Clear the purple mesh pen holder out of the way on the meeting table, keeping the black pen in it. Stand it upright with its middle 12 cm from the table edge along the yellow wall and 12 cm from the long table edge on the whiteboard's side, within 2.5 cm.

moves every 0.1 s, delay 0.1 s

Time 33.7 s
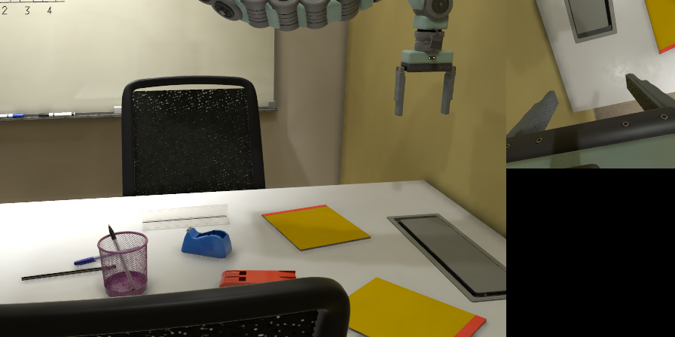C518 R607573590500600500401500485110e554503581

hold
B501499500
B502495500
B504489500
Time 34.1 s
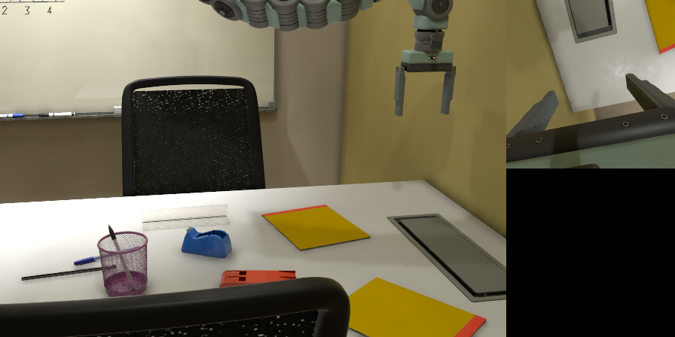C518 R607573589500600500401500485110e553503581

B507483500
B510477500
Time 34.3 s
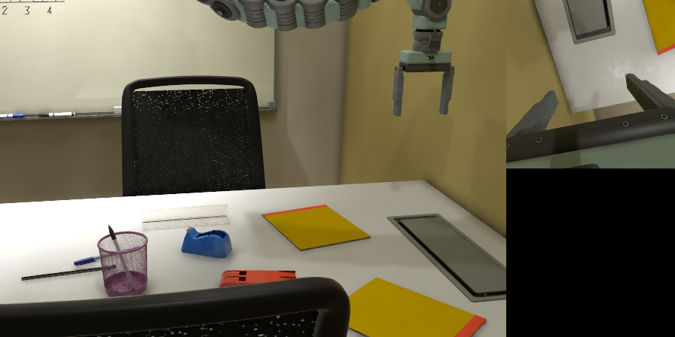C518 R605573588500600500401500485110e552503580

B512472500
B514468500
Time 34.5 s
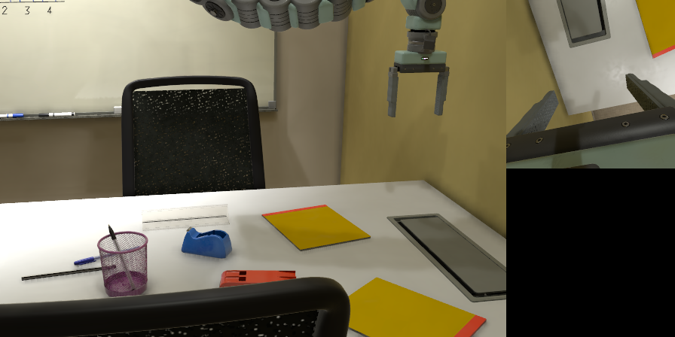C518 R601573586500600500401500485110e547503577

B516463499
B518458499
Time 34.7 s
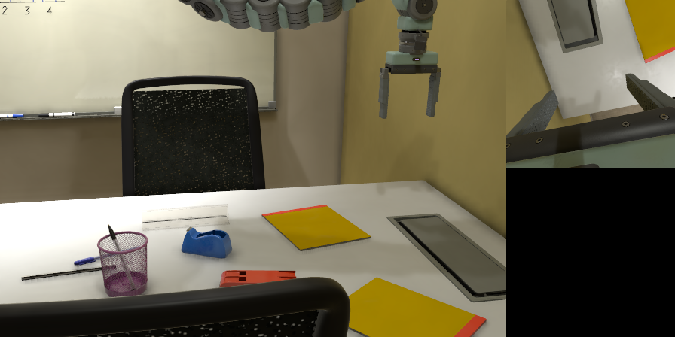C518 R594573582500600500401500485110e541503573

B519454500
B521451500
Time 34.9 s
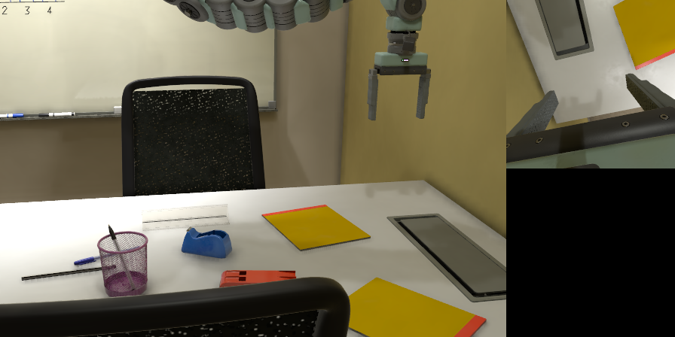C518 R586573576500600500401500485110e532503568

B523447500
B524444499
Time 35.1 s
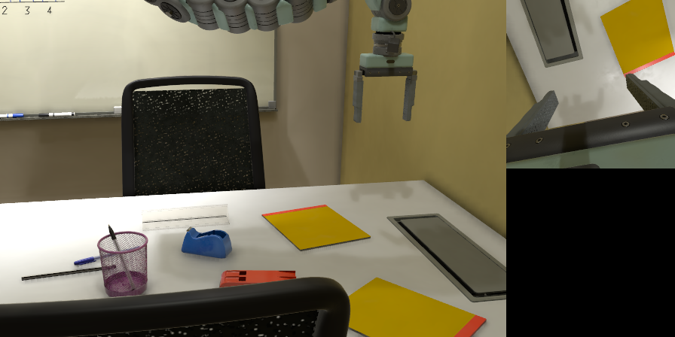C518 R576573570500600500401500485110e522503562

B525441499
B526439500
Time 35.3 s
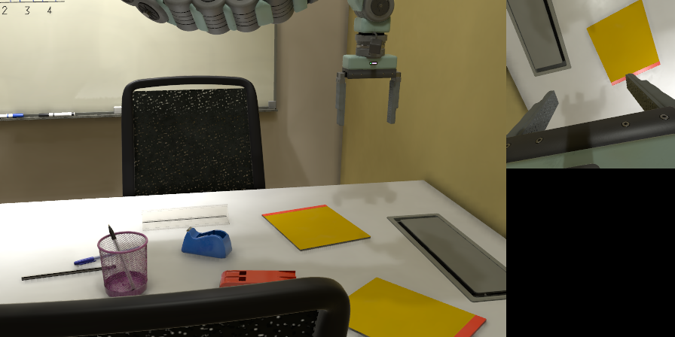C518 R564573563500600500401500485110e511503555

B527437500
B528435500
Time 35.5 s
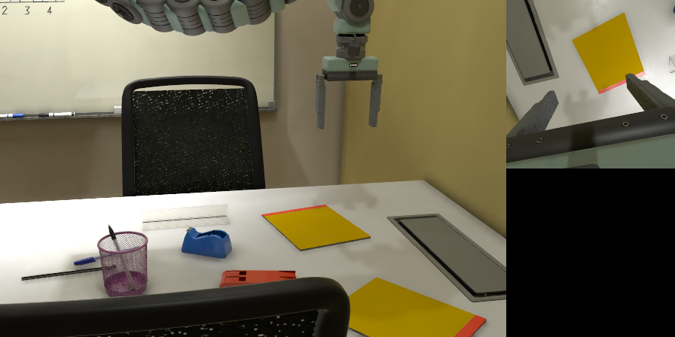C518 R548573553500600500401500485110e492503543

B528434499
B528433499
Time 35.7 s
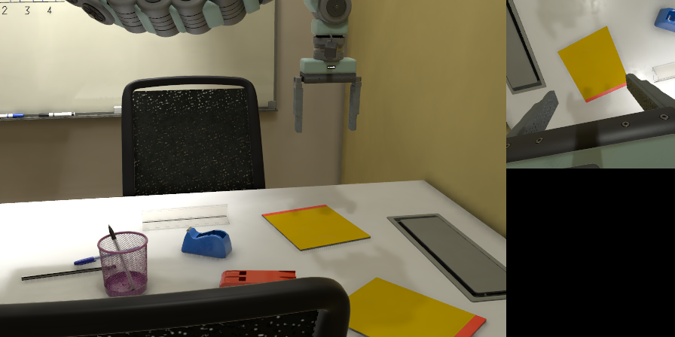C518 R535573545500600500401500486110e478503534

B529433500
B529434500
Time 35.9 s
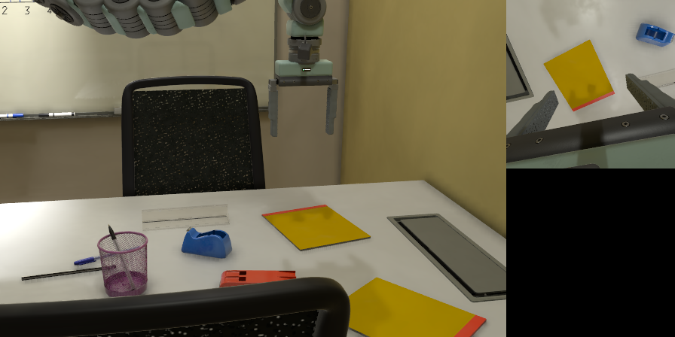C518 R525573538500600500401500486110e471503530

B528434499
B527435499
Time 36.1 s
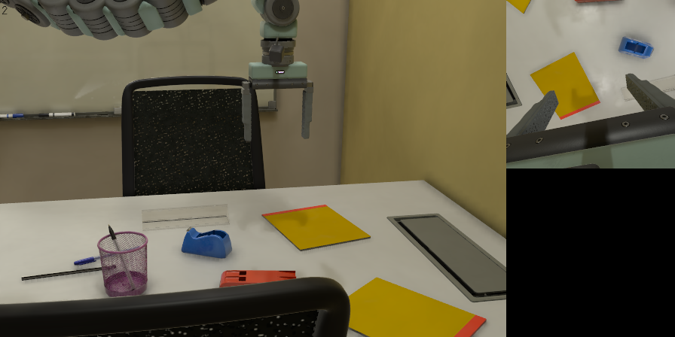C518 R508573528500600500401500486110e451503517

B527437500
B526440500
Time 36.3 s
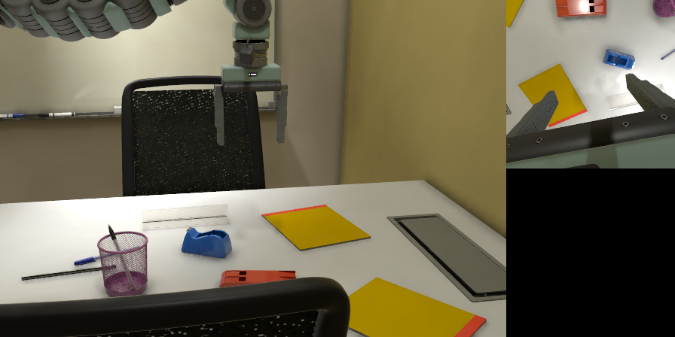C518 R497573521500600500401500486110e444503513

B525442500
B523445499
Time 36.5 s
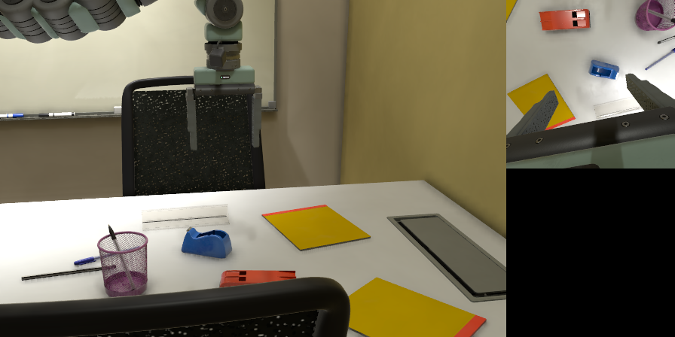C518 R482573512500600500401500486110e425503502

B522448499
B520452500
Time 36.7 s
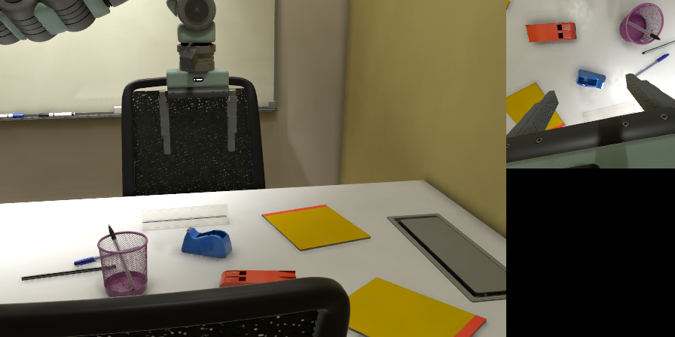C518 R471573505500600500401500486110e415503495

B519456500
B517460500
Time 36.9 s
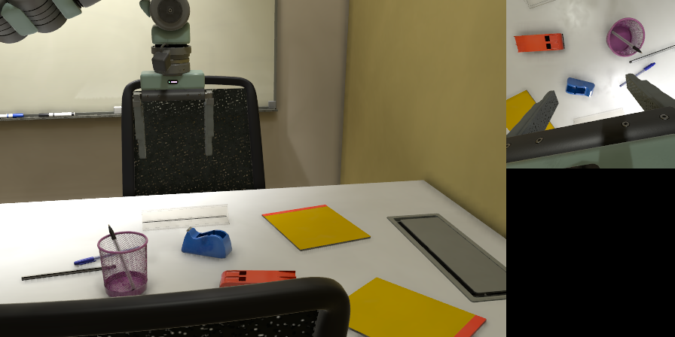C518 R463573500500600500401500486110e410503492

B515465500
B513470500
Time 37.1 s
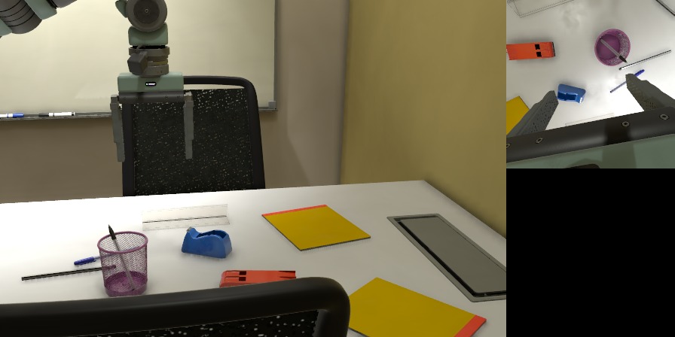C518 R453573494500600500401500486110e398503485

B511475499
B509480499
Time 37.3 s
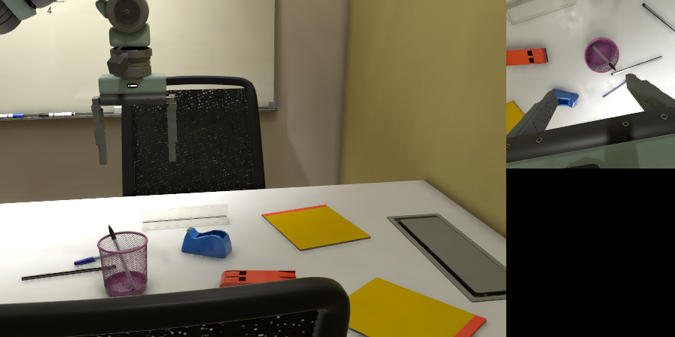C518 R447573491500600500401500486110e393503482

B506485500
B504491500
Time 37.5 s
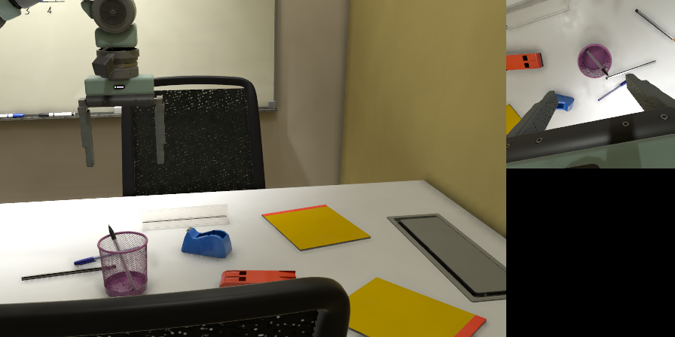C518 R444573488500600500401500486110e391503481

B502496500
hold
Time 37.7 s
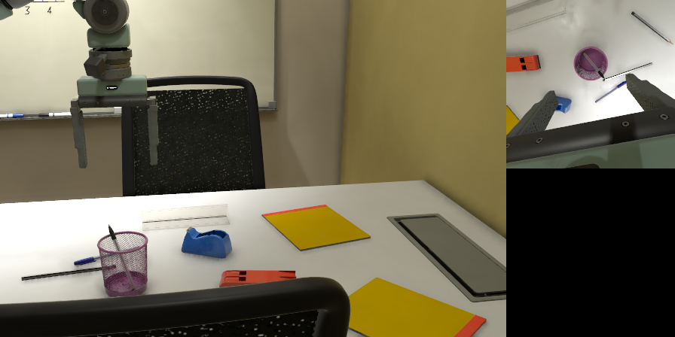C518 R442573487500600500401500486110e388503479

hold
hold
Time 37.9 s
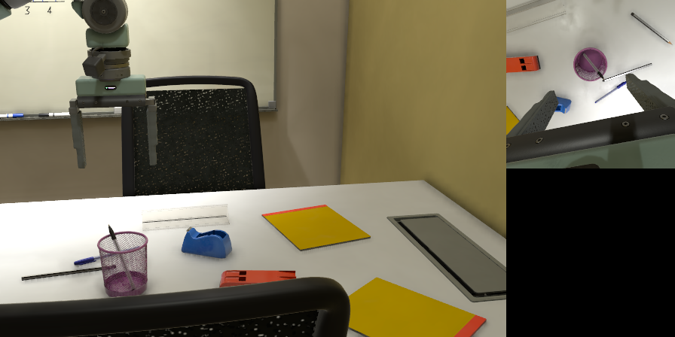C518 R442573487500600500401500486110e388503479

hold
R502507499500496500500
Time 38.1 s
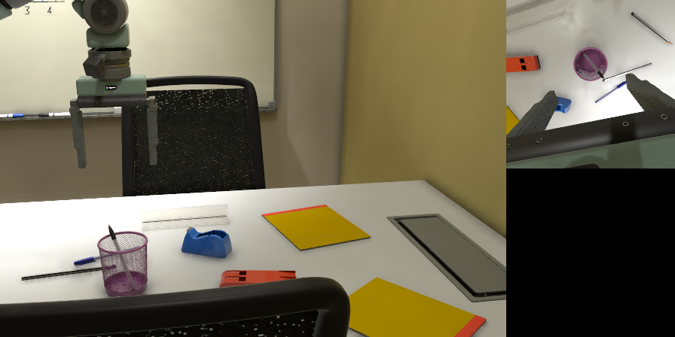C518 R442573487500600500401500486110e388503479

R504516498500492500500e502506506
R502527497500489500500e499511506
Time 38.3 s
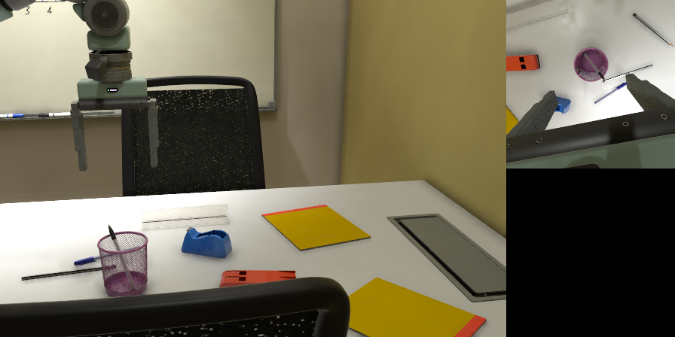C518 R442575487500600500402500482110e389503479

R500534496500487500500e499517503
R499535495500486499500
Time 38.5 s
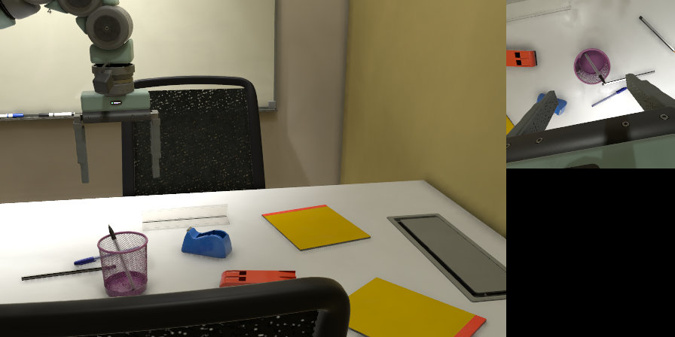C518 R443583486499600500404499471110e389507481

R500531496500486499500
R500524498500488499500
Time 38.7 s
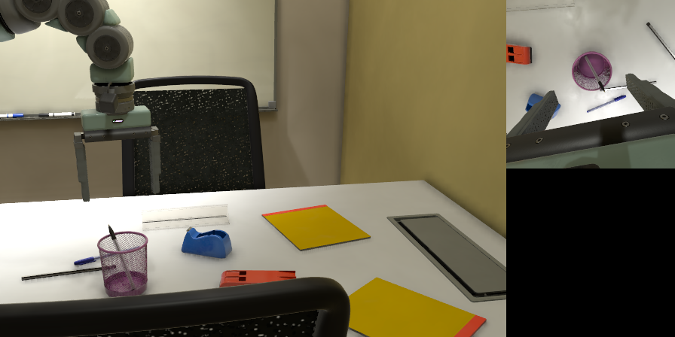C518 R442588485499600500407499464110e389509481

R501516499500490499500
R499508499
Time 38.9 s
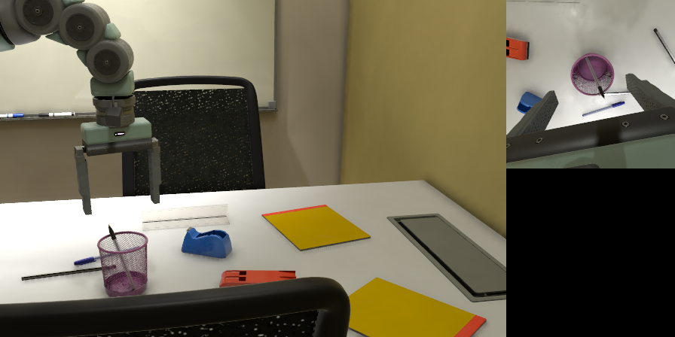C518 R443593485500600500411500455110e388514481

R499503499500498500500
hold
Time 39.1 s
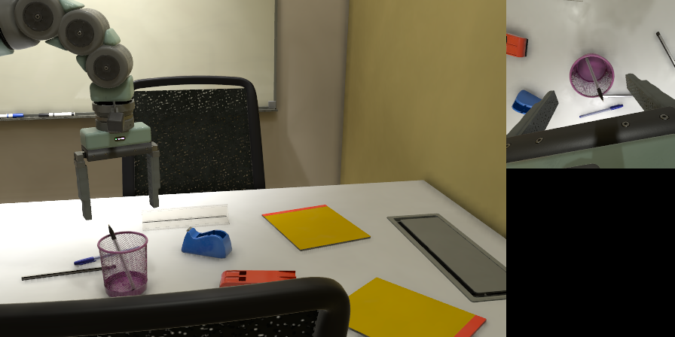C518 R442594485500600500412500453110e388514481

hold
hold
R500506500
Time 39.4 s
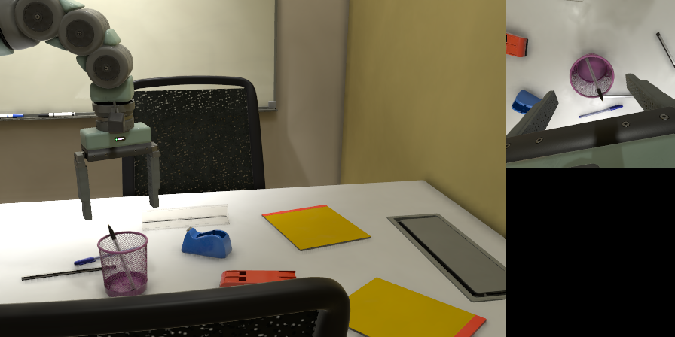C518 R442594485500600500412500453110e388514481

R499514500
R498524499
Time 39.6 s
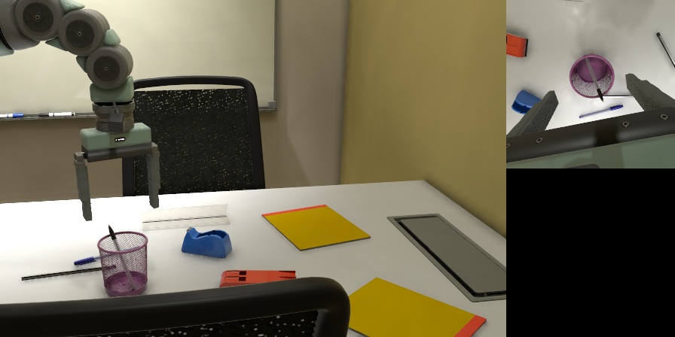C518 R442596485500600500412500453110e388516481

R499531499
R499534500
